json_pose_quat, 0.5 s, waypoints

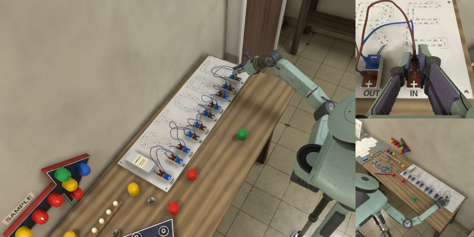R 762 -483 883, 75 0 -66, -1 -100 0, 11. Base. Camera 250 716 2102, 39 -49 -78, -84 -54 -8
{"arm": {"position": [0.762, -0.483, 0.883], "rotation": [0.001, 0.912, -0.003, 0.411], "gripper": 0.011}, "base": [0.000, 0.000, 0.000]}

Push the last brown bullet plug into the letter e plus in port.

{"arm": {"position": [0.759, -0.483, 0.872], "gripper": 0.010}}
